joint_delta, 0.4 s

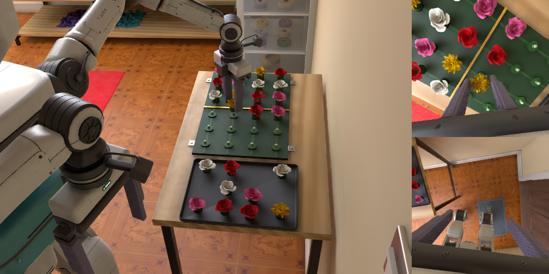R joints 118 19 -87 99 -62 97 -98, 371 -33 301, 0 0 -100, 0 -100 0, 128. L joints 17 110 -54 83 117 -60 31, 263 673 61, 0 0 -100, 85 -53 0, 46. Torso joints 310. Base. Camera 730 -325 889, -38 65 -66, 89 44 -7

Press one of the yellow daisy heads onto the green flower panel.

L496488495497494511503485 B500500500
